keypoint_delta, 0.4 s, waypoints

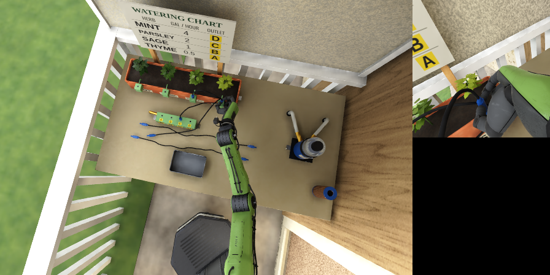R 59 1091 352, -48 59 65, 81 0 59, 2, tips 17 34 106, 19 59 108, 6 45 63, -10 43 55. Base. Camera 1234, -1 99 16, 100 1 0

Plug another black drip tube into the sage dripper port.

R497509502504500503497500498t501507496i500492495m500500501r500500500 B500500500
